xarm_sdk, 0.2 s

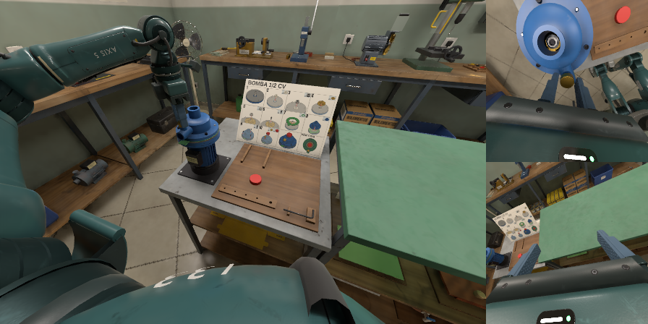R 214 -502 483, 86 4 -50, -3 -99 -14, 110. L 465 362 256, 0 -1 -100, -55 -83 1, 32. Base. Head 20 42. Camera 107 29 497, 69 26 -68, 35 -94 0
right.set_servo_cartesian([214.2, -501.9, 483.1, -164.1, -58.5, -15.7])
right.set_gripper_position(850)
left.set_servo_cartesian([465.4, 361.6, 256.0, 179.6, -0.6, -33.6])
left.set_gripper_position(244)
base.move(0.0, 0.0, 0.0)
head.move(20.3, 42.5)

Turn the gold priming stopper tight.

right.set_servo_cartesian([214.1, -501.9, 482.9, -164.1, -58.5, -15.7])
left.set_servo_cartesian([464.8, 361.4, 255.8, 179.2, -0.2, -8.9])
base.move(0.0, -0.1, 0.0)
head.move(20.2, 42.4)
